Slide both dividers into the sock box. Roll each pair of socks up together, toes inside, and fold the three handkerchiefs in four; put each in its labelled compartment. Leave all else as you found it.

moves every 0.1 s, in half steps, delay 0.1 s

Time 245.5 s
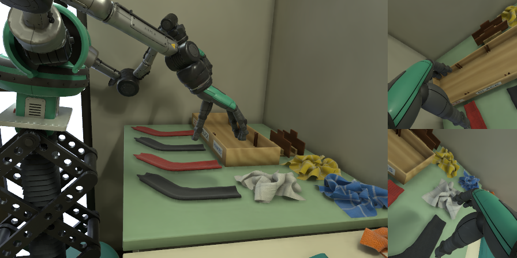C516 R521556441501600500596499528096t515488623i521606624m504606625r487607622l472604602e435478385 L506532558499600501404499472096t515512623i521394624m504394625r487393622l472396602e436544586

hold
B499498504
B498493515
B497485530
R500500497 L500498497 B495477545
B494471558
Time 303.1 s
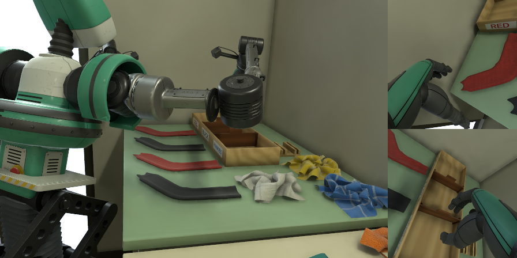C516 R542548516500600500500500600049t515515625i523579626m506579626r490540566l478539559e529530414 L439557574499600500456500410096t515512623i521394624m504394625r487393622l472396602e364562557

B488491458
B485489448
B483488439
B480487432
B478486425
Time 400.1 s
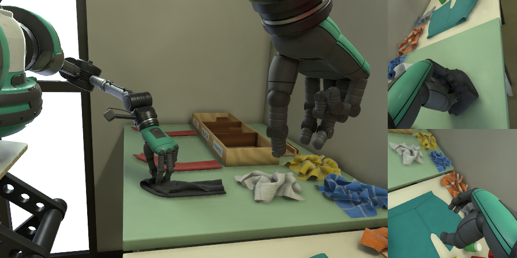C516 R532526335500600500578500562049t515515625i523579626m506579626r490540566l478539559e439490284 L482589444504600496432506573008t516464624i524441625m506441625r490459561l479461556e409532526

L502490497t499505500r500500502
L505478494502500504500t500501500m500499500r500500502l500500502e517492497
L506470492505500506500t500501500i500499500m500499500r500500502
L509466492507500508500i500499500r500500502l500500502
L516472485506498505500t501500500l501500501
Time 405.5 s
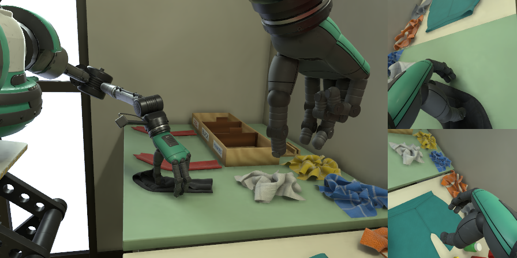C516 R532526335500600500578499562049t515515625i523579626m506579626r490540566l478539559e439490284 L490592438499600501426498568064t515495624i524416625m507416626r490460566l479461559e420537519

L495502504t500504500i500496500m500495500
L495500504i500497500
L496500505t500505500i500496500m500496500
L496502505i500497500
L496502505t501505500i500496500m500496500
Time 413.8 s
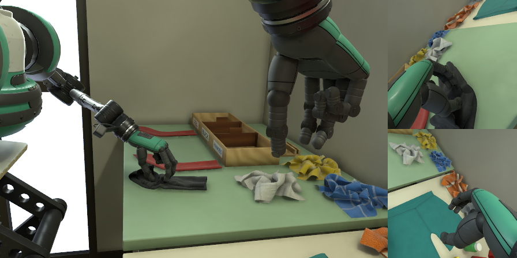C516 R532526335500600500578499562049t515515625i523579626m506579626r490540566l478539559e439490284 L483591448528596493407529521026t515473624i524432625m506432625r491460566l479460559e394543522

L497504500499522494500t501485496i499508498m500508497r499500497
L498502499500524497500t501488497l501500497
L498500499498524499500t500494498m500504499r500500497
L497498500498524499500t500500501i500501500r500500497l501499498
L496500499498524499500t499503502i500500501m500500501l500500498
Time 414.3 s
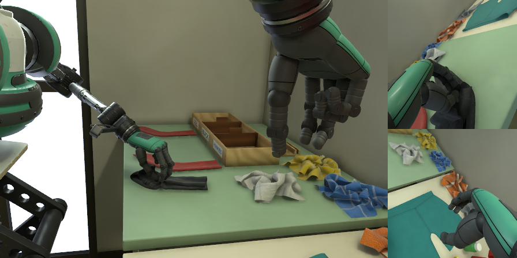C516 R532526335500600500578500562049t515515625i523579626m506579626r490540566l478539559e439490284 L482591448529595487414532539005t516459621i523440623m506439623r490460562l479460556e391537526

L496500499500524497500t499504502i500499501r500499497l500500498
L497500498498524499500m500500501l500500498
L497500500498522499500t500502501
L497500500498522499500t500503501i501500501r500500501l500500501
L497502500500522500500t500505501i501498501m500499501r500501504l501501504
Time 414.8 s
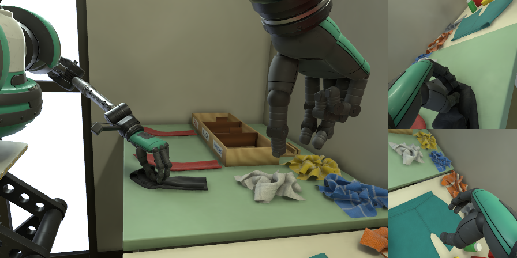C516 R532526335500600500578500562049t515515625i523579626m506579626r490540566l478539559e439490284 L481591447527594480424534555009t515463623i523439624m506439624r490459559l478460553e393531528

L501502498507514508500t500507502m500498501l500501503
L504502495516506519500i500498500
L505504494523502527500t499507501m500498500r500500502l500500502
L504506495524500528500t499508501i500499500r500500502
L505508496524500528500t499508501r500500502
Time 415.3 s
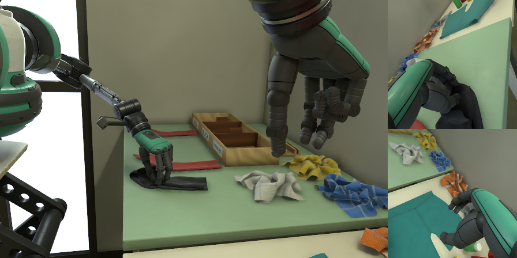C516 R532526335500600500578499562049t515515625i523579626m506579626r490540566l478539559e439490284 L481592447514598488425518564014t515466623i524437625m506437625r490460563l478461557e399529528

L505508496524500528500t500509502r500500502l501500502e559514484
L505508496524500528500t500509502r500500502
L505508496523498527500
L501508498516498519500
Lt500505501m501498502
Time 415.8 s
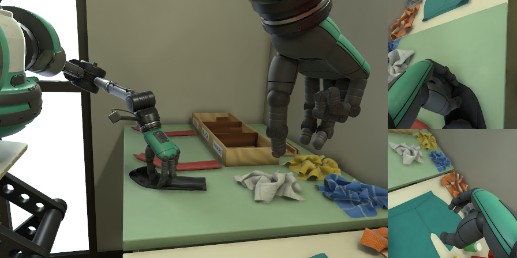C516 R532526334500600500578500562049t515515625i523579626m506579626r490540566l478539559e439490284 L482592446491599508424488564021t515473625i524437625m506438624r490460566l479461560e413533524

Lt500502501
Lm501497503
L499508502t500499500m500496503
Lt500498500
L499506502t500497499m500495503
Lt500496499m500494503
Lm500494503
L500506500t500497499m500494503
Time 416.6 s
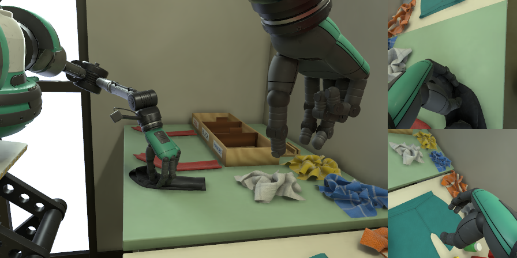C516 R532526335500600500578499562049t515515625i523579626m506579626r490540566l478539559e439490284 L481592446489599509425486564019t515471625i524436625m506438625r490460566l479461560e416533523

L500504500m500493503
hold
hold
Lm501493503
Lt500501500m501492503
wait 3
L499506502500502500500t500502500i500498500m500490503
L499506502498504499500m500489503
L498504503498506499500t500503500i500496500m500486503
L496504505498504499500
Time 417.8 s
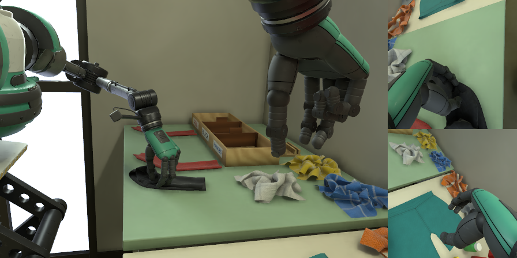C516 R532525335500600500578499562049t515515625i523579626m506579626r490540566l478539559e439490284 L481592446490599509426486566022t515472624i524435625m506436625r490460566l479461560e416533523

L496504505497504498500t500504500i500496500m500485503
L496506505i500498500
L498506503497502498500t500504500i500497500m500486502
L498504503m500487502
L496504505498500499500t500504500i500496500m500486501
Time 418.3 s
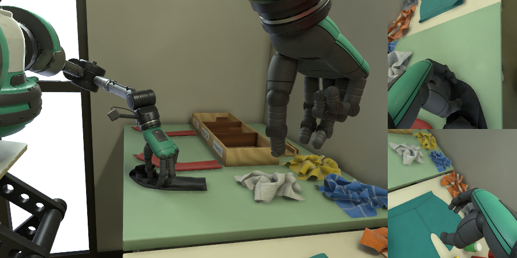C516 R532525335500600500578499562049t515515625i523579626m506579626r490540566l478539559e439490284 L480591447492599508428489568033t515477624i524430625m506427625r490460566l479461560e413532524

L496504505498500499500
L496506505t500504500i500496500m500489501
L498504503497500500500
L498504503497500500500t500504500i500496500m500492501
L498504503498502499500m501493501
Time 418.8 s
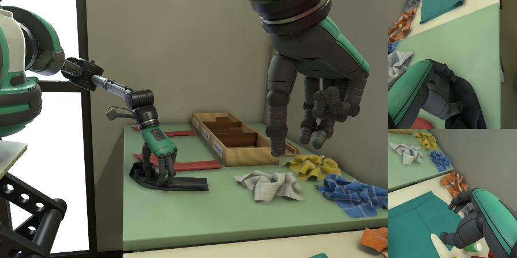C516 R532525335500600500578499562049t515515625i523579626m506579626r490540566l478539559e439490284 L479591448493600506428491569045t514481624i524425625m506418625r490460566l479461560e411531525

L496504505t501504500i500497500m501493501
L496504505498500499500i500498500m501494501
L498506503m500496501
Lm500498501
L500504500m500500501
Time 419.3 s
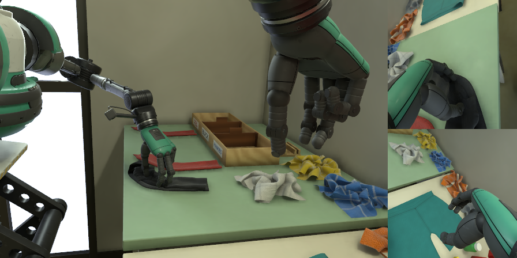C516 R532525335500600500578499562049t515515625i523579626m506579626r490540566l478539559e439490284 L479591449495600505428493569052t515485624i524421625m507415625r490460566l479461560e409530526

Lt500497500i500501500m500499500
Lt500492500i500504500m500503500r500500498l500500498
L499504502t500490499m500504499r500500497l500500497
Lt500493500i500504500m500504500r500500497
Lt500497500m500504500r500500497l501500497
Lt500500501i500502500r500500497
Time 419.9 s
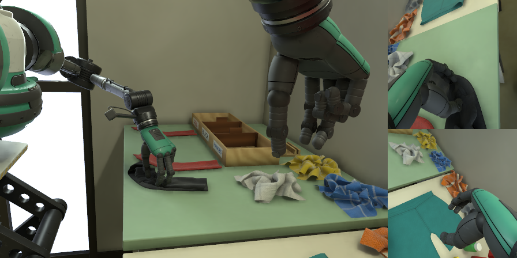C516 R532526335500600500578499562049t515515625i523579626m506579626r490540566l478539559e439490284 L479591449494600505429492569039t515476624i524425625m507418625r490460563l479461557e409530526

Lt500501500r500499498l500499498
Li500501500l500499500
L499504502t500502500r500499500
L496504505500500500500t500503500i500499500m500503500r500500502l500500502
L495506506t500509501i500493500m500499501r499499503
L495504506t500507500m500499501r499499503
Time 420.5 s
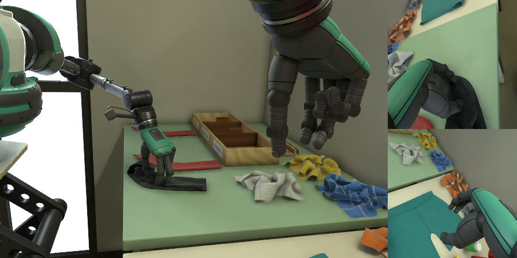C516 R532526335500600500578499562049t515515625i523579626m506579626r490540566l478539559e439490284 L478592450494600505429492570040t515479624i524426625m507421624r490459562l479460556e409530526

L495504506500500500500t500508500i500494500m500498501r500500502l500500502
L495504506t500504500m500497501r500500502
L495506506500500500500t500505500i500496500m499495501
L495506506i500498500r500501501l500500501
L495504506500500500500t500505500i500495500m499494501r500501501
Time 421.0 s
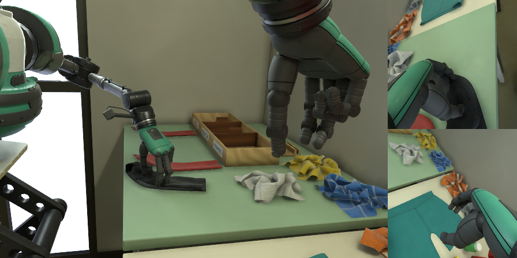C516 R532526335500600500578499562049t515515625i523579626m506579626r490540566l478539559e439490284 L477592451495600505429493570056t515488624i524418625m506417625r490459565l478460558e407529527

L495504506t500507500i500493500m500490501
Lm500490501l501501501
Lt500504500
Lm500493501
hold
Lm500494501
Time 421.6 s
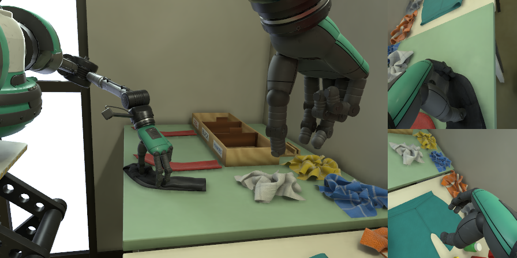C516 R532525335500600500578499562049t515515625i523579626m506579626r490540566l478539559e439490284 L477591451496600505429494570071t515496624i524411625m506410625r490460566l479461560e406529527

hold
hold
L500492500498500499500t500496500i500504500m500501500
L500478500497500498500t500495500i500505500m500504500
L502466501495502496500
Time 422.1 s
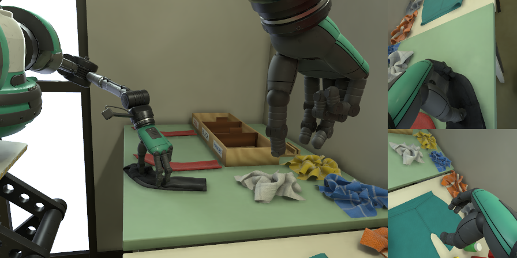C516 R532526335500600500578499562049t515515625i523579626m506579626r490540566l478539559e439490284 L477591451496600504429494570070t515495624i524411625m506409625r490460566l479461560e405528527

L500462503495502496500t500495500i500505500m500507500
L495464506494502495500t500490500i500509500m500510500
L490470510494502495500t500488500i500512500m500512500
L483480520496502495500t500490500i500505500m500511500
L476490529497504498500t500497500i500505500m500505500
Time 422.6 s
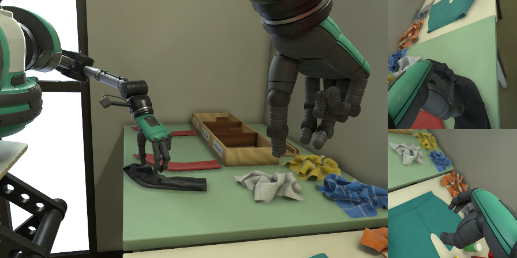C516 R532525335500600500578499562049t515515625i523579626m506579626r490540566l478539559e439490284 L476583452500600500430500572046t515484624i524423625m506421625r490460566l479461560e401524529

L471496533495504496500t500498500m500503500
L469498535495506496500t501490498i499507499m500506498r500500499l500500499
L468500536495506496500t500499500i500501500m500501500r501500500l501500500
L470502537497506498500r500499500l500500501
L471502536497504498500m500498501r500500501l500500501
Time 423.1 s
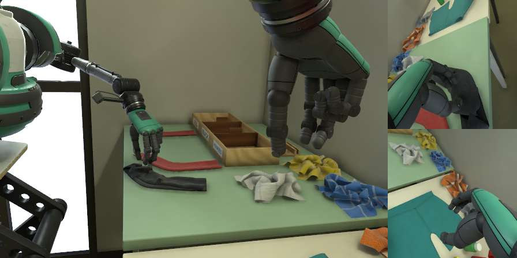C516 R532525335500600500578499562049t515515625i523579626m506579626r490540566l478539559e439490284 L469581460503600496433505575029t516474624i523431625m506430624r490460566l479461559e389515531

L471500533497504498500
L472500531497504498500
L473500530497504498500r500500499
L475500531497504498500
L477500528497504498500
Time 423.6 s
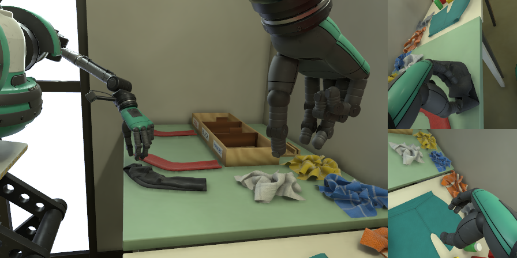C516 R532526335500600500578499562049t515515625i523579626m506579626r490540566l478539559e439490284 L462581468505600493436508577035t515478624i524429625m506428625r490460567l479461560e378506531

L486500519
hold
hold
hold
hold
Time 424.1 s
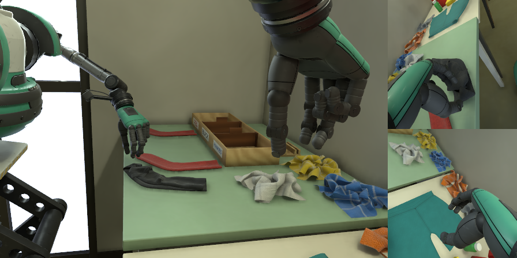C516 R532526335500600500578500562049t515515625i523579626m506579626r490540566l478539559e439490284 L459581472506599492438510578035t515479624i524429625m506428625r490460566l479461560e374502530

L500510500t500497500i500501500m500501500l500500499
L499522502502502501500t500491498i500504499m500504499r500500499l500500498
L499528502503502502500t500496500i500504500m500504500r500500501l501500500
L500526503t500492499i499504500m500504499r500500499l500500499
L500526503503500502500t500502501i500500501m500501501r500500501l500500501
L499526502t500498500i500502500m500502500
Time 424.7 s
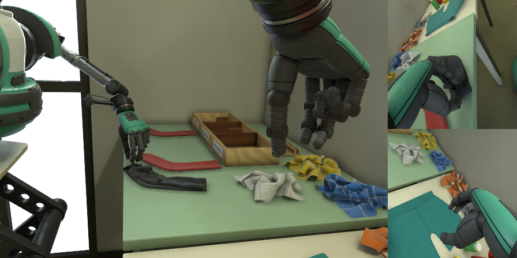C516 R532526335500600500578500562049t515515625i523579626m506579626r490540566l478539559e439490284 L459586472505600493439509578024t515472624i524433625m506432625r490460566l479461559e376505530

L499520502t501487496i499508498m500508498r500500498l500500499
L500516500t500498500i500502500m500501500r499500500l501500500
L500514500t501492498i500505499m500504499r500500498l501500498
L500512500t499508502i501497501m500497501r500500501l500500501
L500508500l500500501
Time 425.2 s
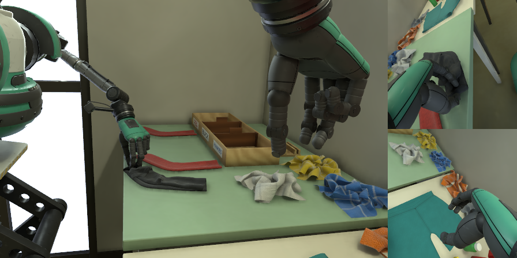C516 R532526335500600500578499562049t515515625i523579626m506579626r490540566l478539559e439490284 L459591473504600494438507578013t516465623i523437625m506437624r490460565l479461559e379507531

Li500496501
Li500496501
Lm500499501
hold
Li501497501
hold
hold
Lm500499500
hold
hold
Li500498500
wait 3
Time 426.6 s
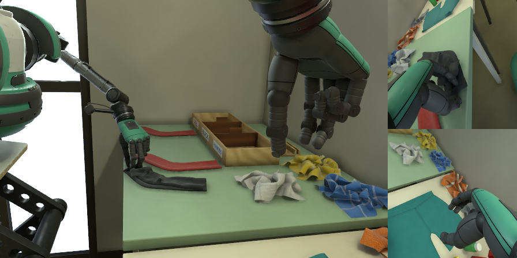C516 R532526335500600500578499562049t515515625i523579626m506579626r490540566l478539559e439490284 L459592473505600494438507578022t515472624i524434625m506435625r490460566l479461560e379507531

hold
Lt500499500i500499500
L501502498502500501500t501494499i500503499m500503499r500500499l500500499
L502502497t500499500i500502500m500502500r500500501l501500500
L504500495t500497500i500503500m500504500
L504500495t500498501i500503501m500504501r500500501
L504502495i500503501m500504501
L502502497t500496500i500504500m500504500
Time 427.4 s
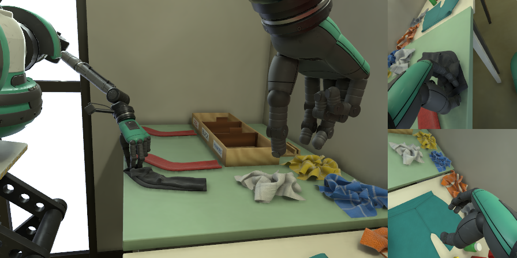C516 R532526335500600500578499562049t515515625i523579626m506579626r490540566l478539559e439490284 L460592472504600495438507579014t515468624i523438625m506439625r490460566l479461560e380508531

L502502497i500501500m500502499
L502502497t501483494i499507497m500508496r500500498l500500498
L502502497t503471487i498513495m499513493r500500497l500500497
L502502497t504468483i497516493m499515492r500500497
Li497514494r500500497l501500497
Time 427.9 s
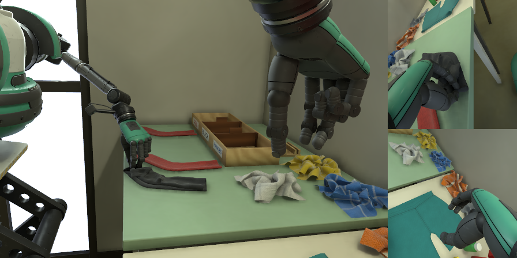C516 R532526335500600500578500562049t515515625i523579626m506579626r490540566l478539559e439490284 L460592471504600495438507579000t515458622i523445624m506445623r490460565l479461558e381509531

Lr500500497
Li498515493m497514493r500500497l501499498
Lt504471484i498516493r500500497l500500498
Ll500500498
Lt504470484m496515493r500499497l500500498
Li497516493l500499498
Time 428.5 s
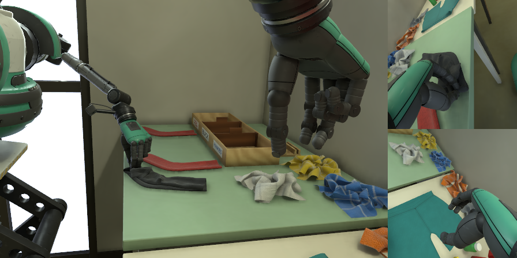C516 R532526335500600500578500562049t515515625i523579626m506579626r490540566l478539559e439490284 L461592471504600495438507578000t516458622i523445624m509446623r491460559l479461554e381510531

Lm498515492
Lr499499499l500499499
Li497517493l500499499
Lt504470483r499499499
Lm499514492r500499499l500499499
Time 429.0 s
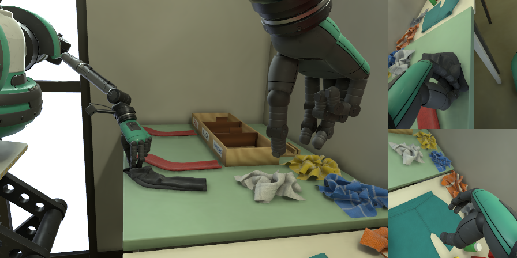C516 R532526335500600500578500562049t515515625i523579626m506579626r490540566l478539559e439490284 L461592471504600495438507579000t517457622i524444625m506448623r490459557l478459551e381509531

Li495518492r500498499
L501496498505500506500
L502490497513500512500
L506486495519500514500
L508482493521500515500
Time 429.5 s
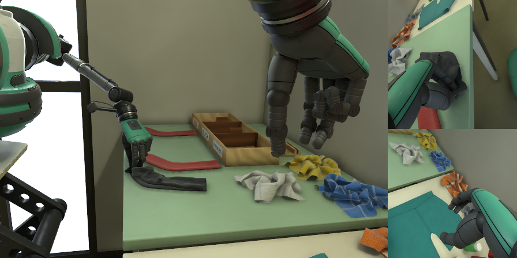C516 R532526335500600500578500562049t515515625i523579626m506579626r490540566l478539559e439490284 L461591470499600500438499579000t516457622i517443625m504449623r490457556l478458551e382511531

L508482493523500517500
L506482495523498517500
L506484492523500517500
L510486487523500517500
L512488484524500518500
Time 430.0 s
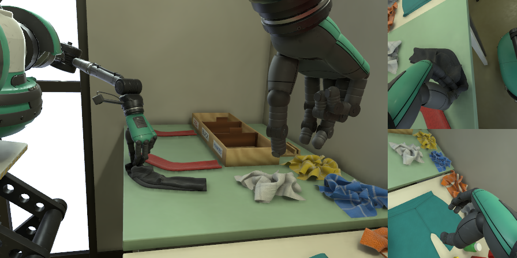C516 R532525335500600500578499562049t515515625i523579626m506579626r490540566l478539559e439490284 L462587469485597519440476576000t516457622i517443625m504449623r490457556l478458551e391517531

L513488485526500519500
L512488484525500521500
L512490484523500519500
L512492484523500517500
L513498485521498515500
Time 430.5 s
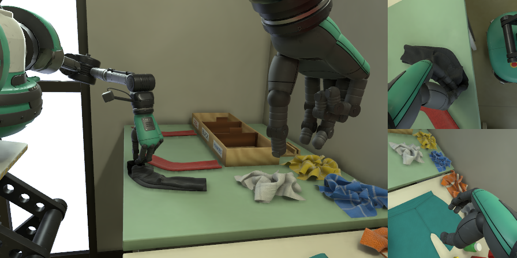C516 R532526335500600500578500562049t515515625i523579626m506579626r490540566l478539559e439490284 L464584466469588537445452569000t516457622i517443625m504449623r490457556l478458551e409527527

L515500483519496514500
L515502483519494514500
L515502483519496514500
L513502485518496516500
L515504483517496515500
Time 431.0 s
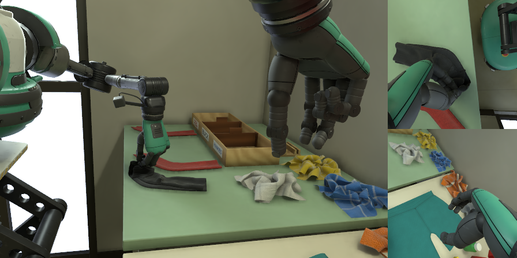C516 R532526335500600500578500562049t515515625i523579626m506579626r490540566l478539559e439490284 L468584463457575550451434557000t516457622i517443625m504449623r490457556l478458551e424532519

L513506485517494515500
L513508485516494512500
L513510485515496513500e542496467
L511506488511498508500e532490477
L506502495e517490490
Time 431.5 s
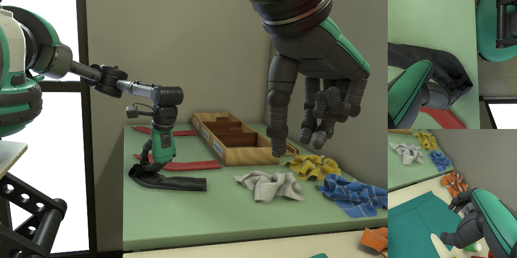C516 R532525335500600500578500562049t515515625i523579626m506579626r490540566l478539559e439490284 L471585459446562557458422545000t516457622i517443625m504450623r490457556l478458551e436534510

hold
hold
hold
hold
hold
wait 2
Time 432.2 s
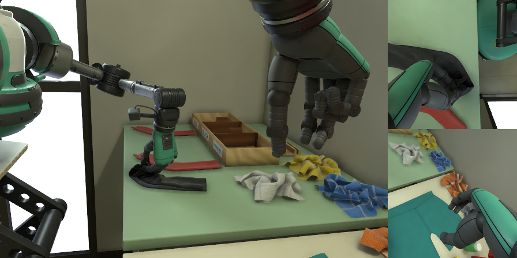C516 R532526335500600500578500562049t515515625i523579626m506579626r490540566l478539559e439490284 L471585459446561558458421544000t516457622i517443625m504450623r490457556l478458551e438533509

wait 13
L502500497497498498500t503473486i503518492m501511493r500500501l500500501
L508500493492496494500t501488495i505511496m501503498r500502504l501501503
L510502490490496493500t499504501i505501500m502493502r500503508l501502507
L510502490492496491500t496508502i503498500m502490503r500501505l500502505
L510502490492496491500t495512502i501495500m502487503r500500503
L509500492490496490500t498508501i501497500m501494501r500500502l500500502
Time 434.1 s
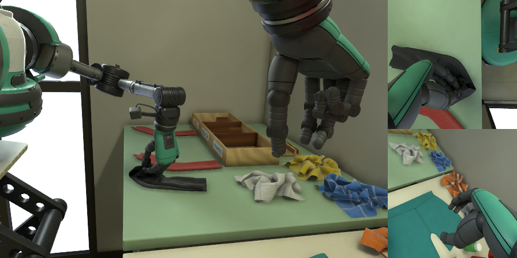C516 R532526335500600500578500562049t515515625i523579626m506579626r490540566l478539559e439490284 L473586457447567553453425547001t517460623i523443625m506445624r490459562l479460556e437534510

L508500493485496487500t500506500i500496500m500496500
L505500496481496481500t500502500r500500502
L504500498479496477500t500503500i500496500m500497500r500500502l501500501
L501500498478496476500i500497500m500497500
L502498497478496476500t500503500i500496500m500496500
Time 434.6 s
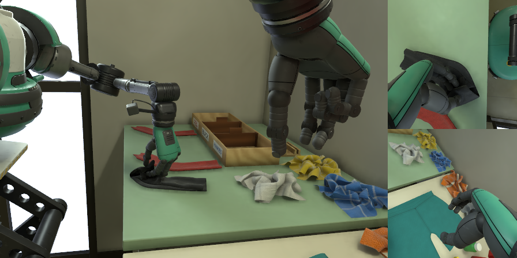C516 R532526335500600500578500562049t515515625i523579626m506579626r490540566l478539559e439490284 L475587455456579542442439554017t515469624i524437625m507437625r490459565l479460558e431534514

L502500497477496478500t500503500l500500501
L504500498476496475500t500504500i500497500m500497500
L503500500475496474500i500498500
L500498500476496472500t500503500i500497500m500497500
L500500500476496472500t500503500i500497500m500497500
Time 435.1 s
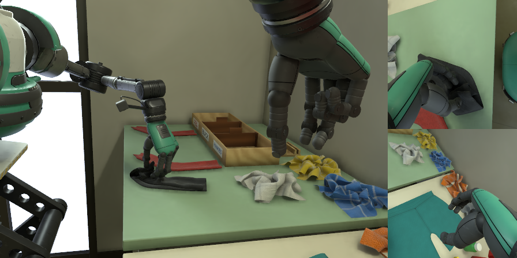C516 R532526335500600500578500562049t515515625i523579626m506579626r490540566l478539559e439490284 L477587454473593523430465562027t515474624i524433625m507432625r490459566l479461560e418533522

L500500500476496472500t501503500i500496500m500496500
L500500500476496475500
L500500500485498484500
L501500498493500492500t500501500
hold
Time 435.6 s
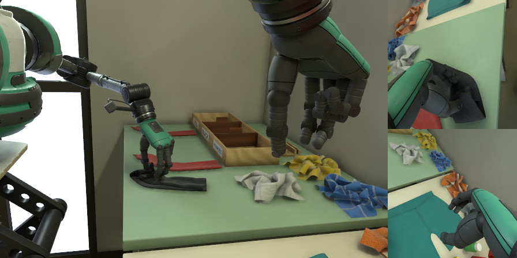C516 R532525335500600500578499562049t515515625i523579626m506579626r490540566l478539559e439490284 L477587453493600505423492564035t515478624i524428625m507428625r490459566l479461560e405529527

hold
hold
hold
L499488502t500501500
L499478502
L500472500
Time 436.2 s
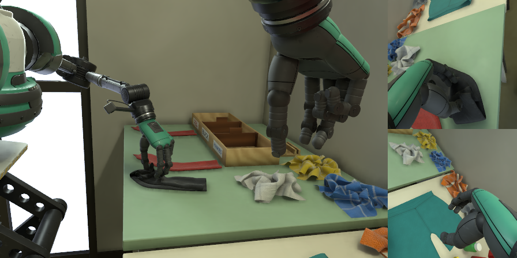C516 R532526335500600500578500562049t515515625i523579626m506579626r490540566l478539559e439490284 L478587453494600504423493564036t515478624i524428625m507428625r490459566l479461560e404529527

L497474500
L486482512495506496500t500496500i500502500m500502500r500500499l500500499
L472492524490514490500t500498500r500501500l500501500
L463500533487520488500t500496500
L463500533487520488500t501490498i499505499m499505499r500500498l500500498
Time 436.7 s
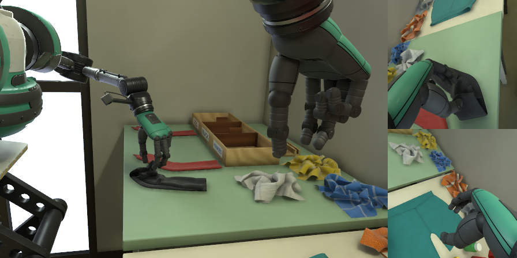C516 R533526335500600500578500562049t515515625i523579626m506579626r490540566l478539559e439490284 L475582455497600501426497567032t515477624i524429625m507429625r490460566l478461559e399524529

L465500534487520488500t499500500i500501500m499500500r500499500l501500500
L467500531487518488500t500495499i500504499m500503499r500499499l501500499
L480498520492512491500t499504501i500499501m500500501r500500501l500500501
L491500508t500497500i500501500m500502500
Lt500503501i500499501m500499501l500500501
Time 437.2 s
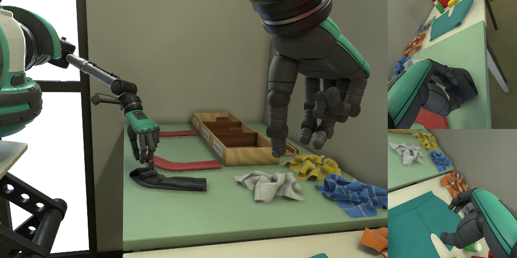C516 R532526335500600500578499562049t515515625i523579626m506579626r490540566l478539559e439490284 L468582462507599491438512578024t515472623i524433625m506432624r490459565l479461559e385512531

hold
Li500499500
L500504500
L500512500
L500520500498500499500
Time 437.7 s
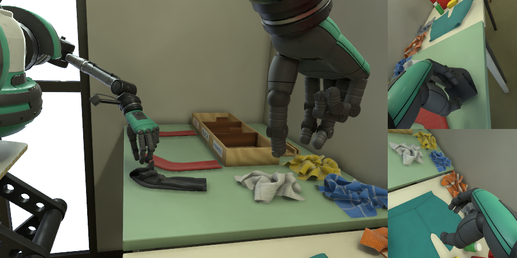C516 R532526335500600500578499562049t515515625i523579626m506579626r490540566l478539559e439490284 L467582462507599491438512578028t515474624i524432625m506432625r490460566l479461560e385512531

L501524498
L500524500498500499500
L498524499498500499500
L498520499
L500518500
